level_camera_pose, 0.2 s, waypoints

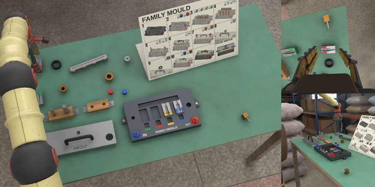R -438 1379 765, 0 100 -1, -9 1 100, 78. Base. Camera 1433, 1 91 41, 100 -1 0
R391845441500600499491501600078 B500500500

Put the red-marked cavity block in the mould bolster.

R391850441500600500489500599078 B500499500
